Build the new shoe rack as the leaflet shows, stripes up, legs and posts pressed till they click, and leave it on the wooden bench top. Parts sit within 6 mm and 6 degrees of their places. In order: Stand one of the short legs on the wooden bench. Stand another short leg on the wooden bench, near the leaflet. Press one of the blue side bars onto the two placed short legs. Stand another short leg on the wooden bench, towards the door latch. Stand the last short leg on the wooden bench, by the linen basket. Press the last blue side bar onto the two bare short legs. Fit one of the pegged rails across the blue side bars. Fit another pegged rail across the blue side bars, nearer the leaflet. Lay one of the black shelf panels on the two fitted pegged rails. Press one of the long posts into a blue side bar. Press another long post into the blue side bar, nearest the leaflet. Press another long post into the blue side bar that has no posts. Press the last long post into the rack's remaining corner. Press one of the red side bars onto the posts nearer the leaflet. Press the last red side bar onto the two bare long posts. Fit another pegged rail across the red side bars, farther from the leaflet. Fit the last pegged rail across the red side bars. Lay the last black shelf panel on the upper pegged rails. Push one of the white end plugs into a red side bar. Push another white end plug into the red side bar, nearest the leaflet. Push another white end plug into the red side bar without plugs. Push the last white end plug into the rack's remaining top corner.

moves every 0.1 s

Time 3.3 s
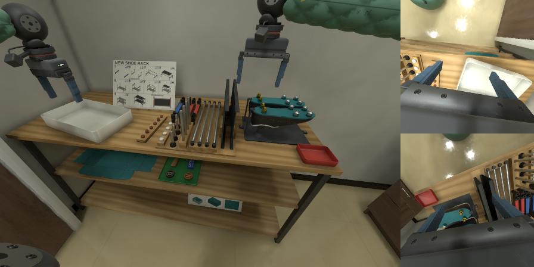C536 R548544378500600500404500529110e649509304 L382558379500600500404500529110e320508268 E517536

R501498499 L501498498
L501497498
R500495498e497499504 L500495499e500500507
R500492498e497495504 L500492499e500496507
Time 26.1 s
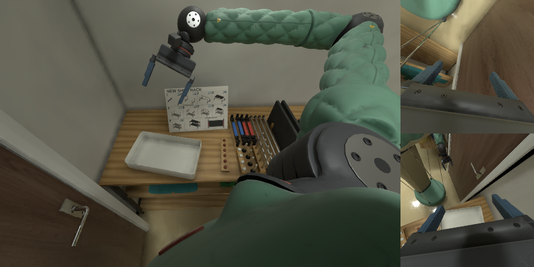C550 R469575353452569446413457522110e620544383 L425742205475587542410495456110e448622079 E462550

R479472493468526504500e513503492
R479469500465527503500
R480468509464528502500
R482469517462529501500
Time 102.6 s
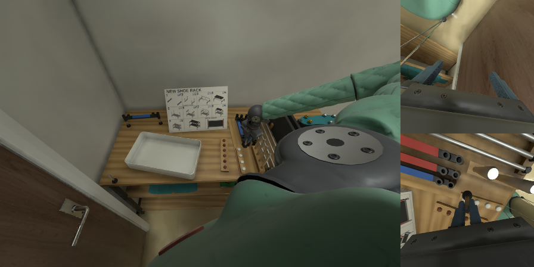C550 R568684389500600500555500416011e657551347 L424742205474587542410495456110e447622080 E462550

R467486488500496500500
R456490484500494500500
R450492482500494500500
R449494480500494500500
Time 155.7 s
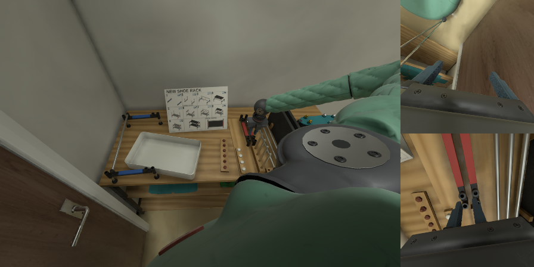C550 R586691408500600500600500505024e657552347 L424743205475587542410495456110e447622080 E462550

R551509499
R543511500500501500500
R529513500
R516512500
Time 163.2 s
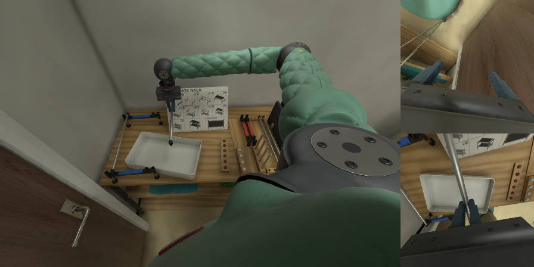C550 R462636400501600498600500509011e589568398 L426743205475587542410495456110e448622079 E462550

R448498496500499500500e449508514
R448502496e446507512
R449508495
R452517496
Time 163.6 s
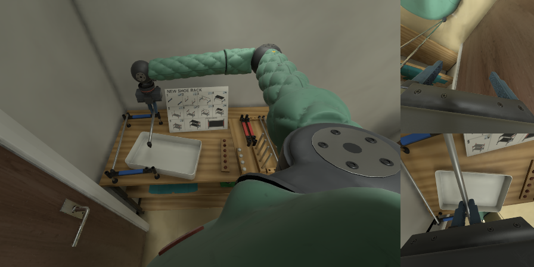C550 R439639399501600498599499510011e567572403 L426743205475587542410495456110e449622079 E462550

R457525496500499501500
R466535497
R476543498
R486550498e479522496
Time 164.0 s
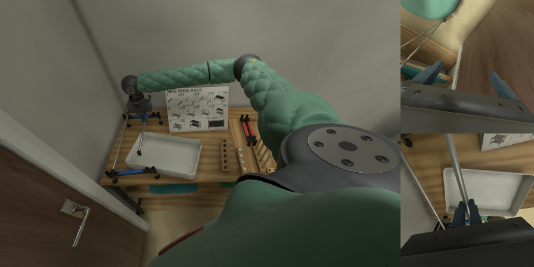C550 R426656398501600498599500511011e551581403 L426743205475587542410495456110e450622079 E462550

R494550499
R499549499
R501545500
R502533500
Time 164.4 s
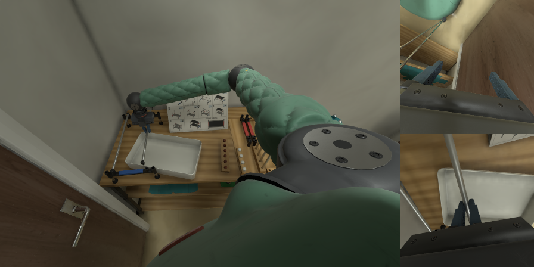C550 R424677398501600498599500511011e547590400 L426743205475587542410495456110e449622079 E462550

R502522499
R501509500
hold
R501498499
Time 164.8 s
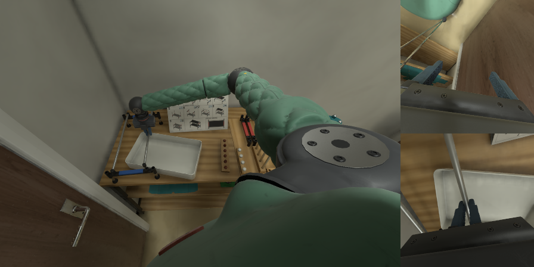C550 R425681398500600498599500511011e546593400 L426743205475587542410495456110e449622079 E462550

hold
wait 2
R502498500
hold
hold
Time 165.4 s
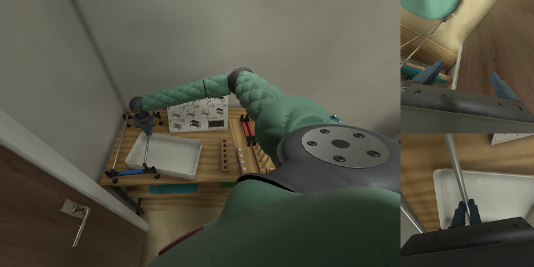C550 R425681398500600498599500511011e546593400 L426743205475587542410495456110e449622079 E462550

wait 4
R501499499
R501501499
R501503499
R501503499
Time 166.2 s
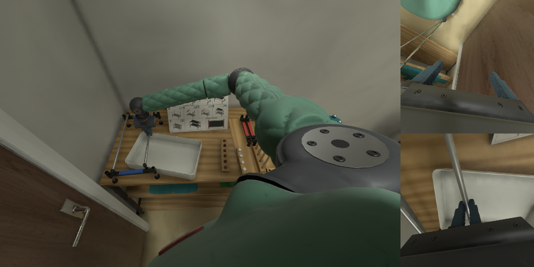C550 R425682398500600498599500511011e546594399 L426743205475587542410495456110e449622079 E462550

R501503500
R501503500
R501503499
R500503499
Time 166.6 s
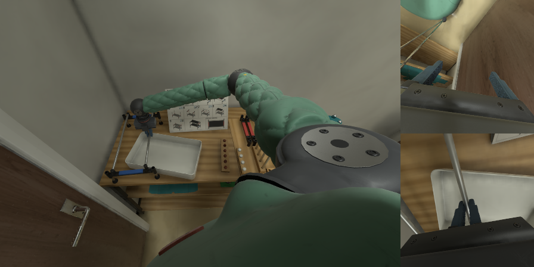C550 R425684398500600498599500511011e546595399 L426743205475587542410495456110e449622079 E462550

R500503499
R501504499
R501504499501500500500
R501504499502500500500
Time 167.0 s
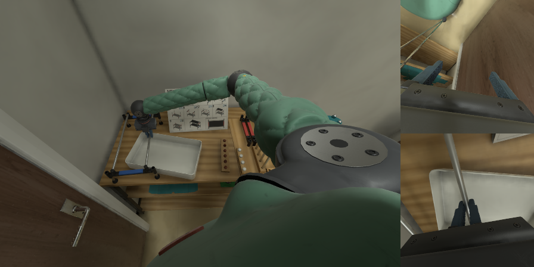C550 R425687398500600498599500511011e546596399 L426743205475587542410495456110e449622079 E462550

R501504499e496500500
R501503500501500500500
hold
R501498499
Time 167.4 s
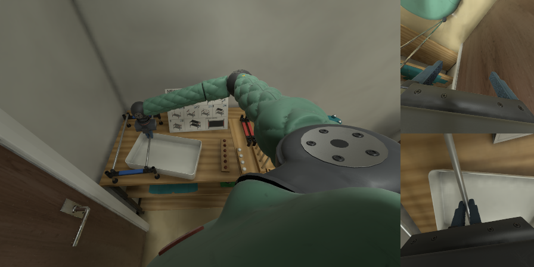C550 R425688399500600500599500511011e545595399 L426743205475587542410495456110e449622080 E462550

hold
R501499500
hold
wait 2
R501499499500500500513
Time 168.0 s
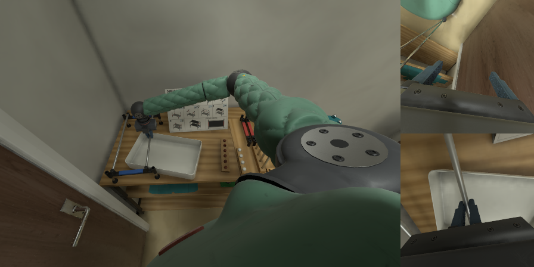C550 R425688399500600500599500511011e545595399 L426743205475587542410495456110e449622079 E462550

hold
hold
hold
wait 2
R501488500
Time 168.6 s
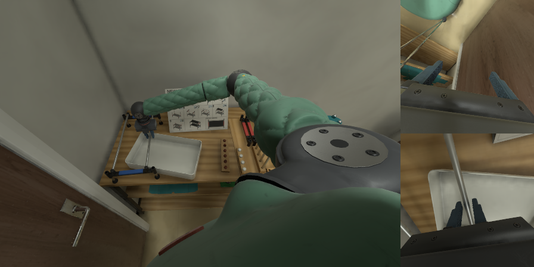C550 R425688398500600500599500511024e545595399 L426743205475587542410495456110e449622079 E462550

R501477500
R504471500500502500500
R509471499500504500506
R520478500500508500500
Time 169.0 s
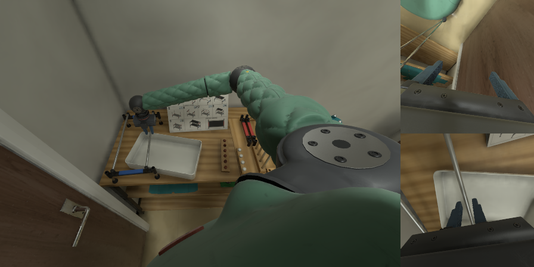C550 R427677399500600500600500508024e549591400 L426743205475587542410495456110e449622079 E462550

R529488500500512500500
R538493501499516500500
R542495501499518500500e538493498
R544496502500519500500
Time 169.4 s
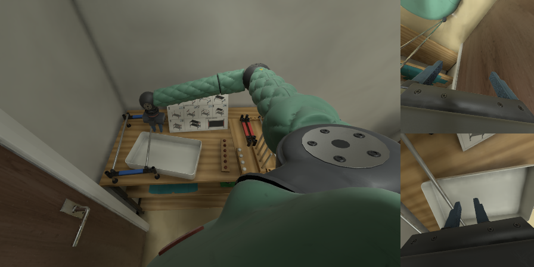C550 R442673399500600500599500485030e564588400 L426743205475587542410495456110e449622079 E462550

R542495501500519500500
R542496500500518500500
R542495501500518500500
R543495501500519499500
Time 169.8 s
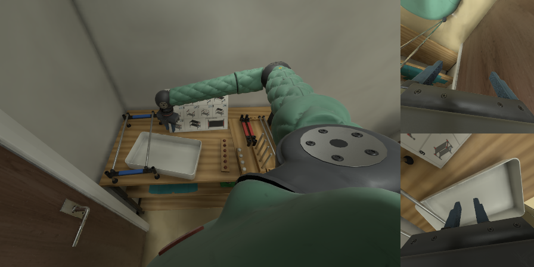C550 R460672400500600500591500458030e582586397 L426743205475587542410495456110e449622079 E462550

R542495501500519499500
R542495501500518500500
R541495500500518500500
R542494500500519500500e536486487
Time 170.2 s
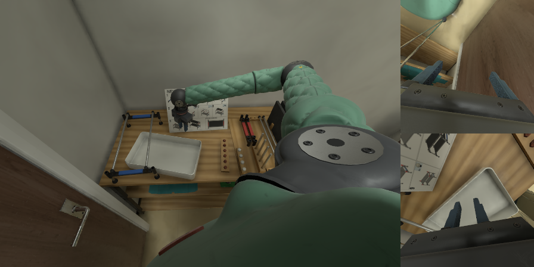C550 R479670401500600500575500434030e599582391 L426743205475587542410495456110e448622079 E462550

R542494501500519500500
R541495500499518500500
R542495500499518500500
R542495500500518499500
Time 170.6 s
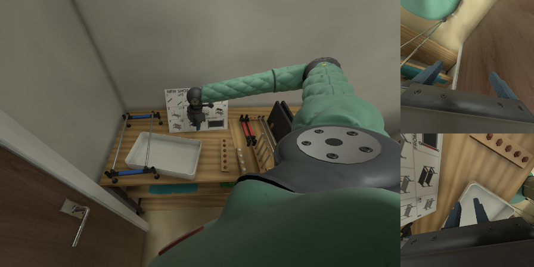C550 R497669402499600499553500415030e616575384 L425743205475587542410495456110e448622080 E462550

R542495500500519499500
R541494500500519500500
R542494501500519500500
R542494501500519500500
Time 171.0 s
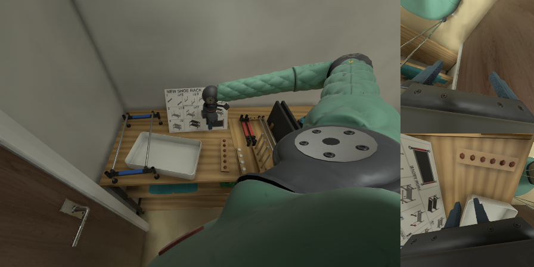C550 R516667402500600500526500403030e631568375 L425743205475587542410495456110e448622080 E462550

R541495500500518500500
R542495500500518500500
R542495500500518499500
R542495500500519499500
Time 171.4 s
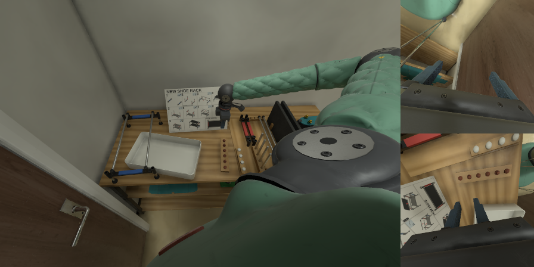C550 R534665403500600500498500400030e642560365 L425743205475587542410495456110e447622080 E462550

R542495500500519500500
R542494500500519500500
R543494500500519500500
R542494500500518500500e520483474
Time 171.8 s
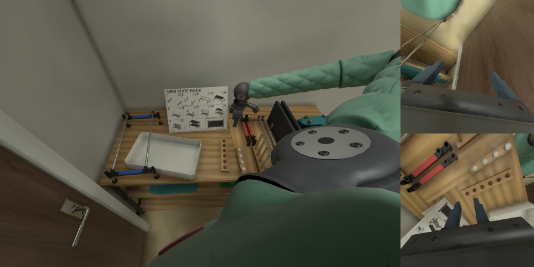C550 R553664404500600500469499405030e652550354 L425743205475587542410495456110e447622080 E462550

R542494501500518500500
R541495501500518500500
R542495500500519499500
R541495500500519499500
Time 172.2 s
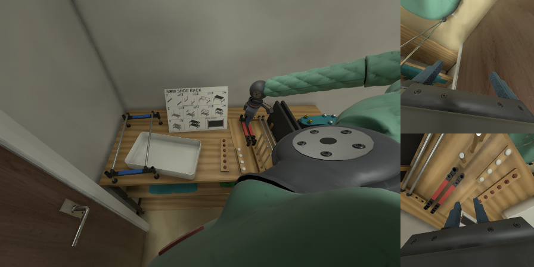C550 R571662405500600500444500417030e659543342 L424743205475587542410495456110e447622080 E462550

R543494501500519500500
R542494501500519500500e513488474
R541494500500519500500e511489476
R541495501500518500500e509487479
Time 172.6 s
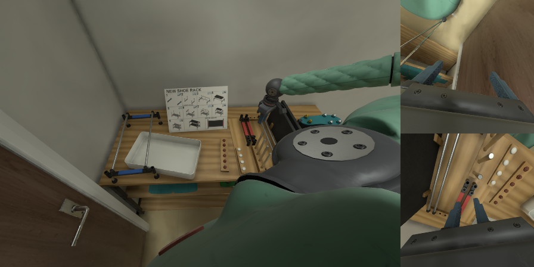C550 R590660405499600499422499437030e665536332 L424742205474587542410495456110e446622080 E462550

R542495501500518500500e509487478
R542496501500519499500
R541495501500519499500
R541494501500518500500
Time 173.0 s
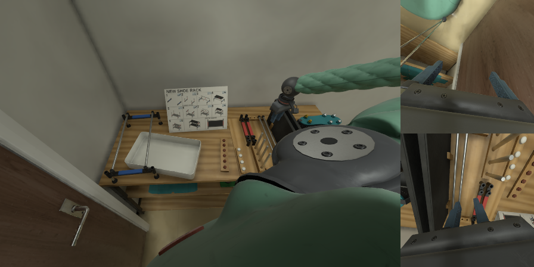C550 R609658406500600499408499462030e668531323 L424742205474587542410495456110e446622080 E462550

R542494501500518500500
R540495501500518499500e505493484
R536496501500517499500e504498488
R527496501500513500500
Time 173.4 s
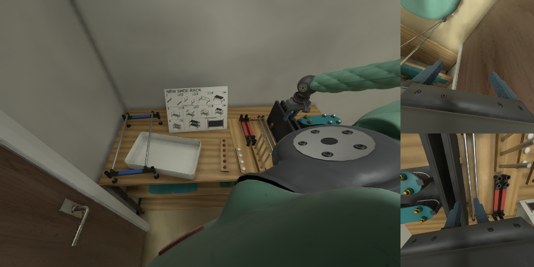C550 R627657407500600500401500488030e670528316 L424743205474587542410495456110e446622080 E462550

R517497501500508500500
R507498501
hold
hold
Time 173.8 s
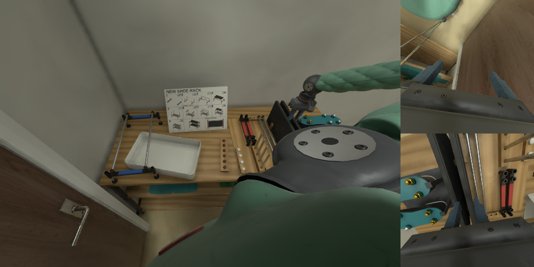C550 R631657407500600500400500495030e670527314 L424743205474587542410495456110e446622080 E462550

hold
hold
R497499500
hold
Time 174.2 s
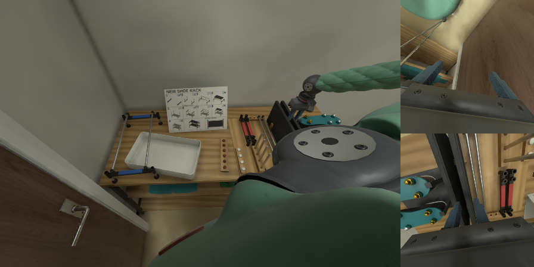C550 R631657407500600500400500495030e670527314 L424743205474587542410495456110e446622080 E462550

hold
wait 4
R500498499500501500500
R502499499
R501506499
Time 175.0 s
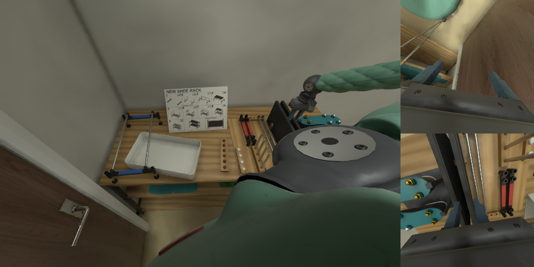C550 R632657407500600500400500496030e670527314 L424743205474587542410495456110e446622080 E462550

R499514500
R499517501
R499517500
R499515500
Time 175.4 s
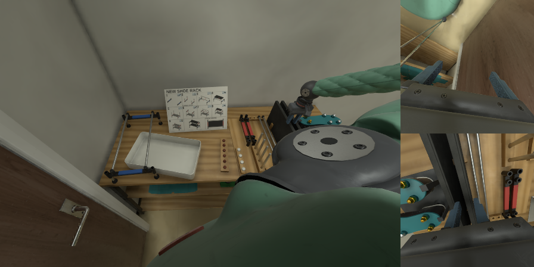C550 R632665407500600499400499496030e669529318 L424743205474587542410495456110e446622080 E462550

R498511500
R498505499
R499500499
hold
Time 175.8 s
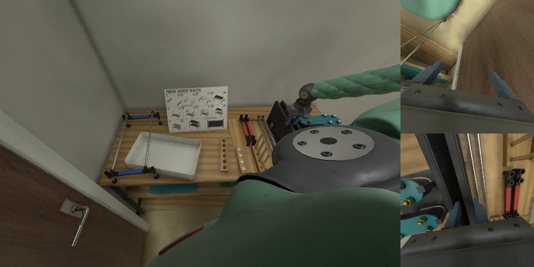C550 R632667407500600499400500496030e669530320 L424743205474587542410495456110e446622080 E462550

hold
R499499500501500499470
hold
R499499500500500500500
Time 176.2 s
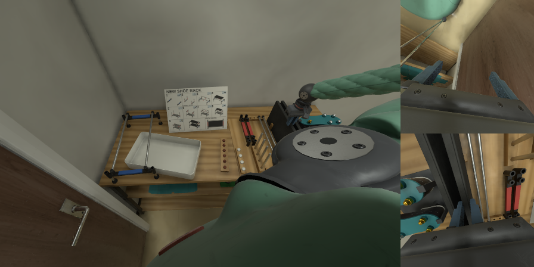C550 R632667407500600500400500496015e669530320 L424743205474587542410495456110e446622080 E462550

hold
hold
hold
R498488500e502499494
R498476500e504496487
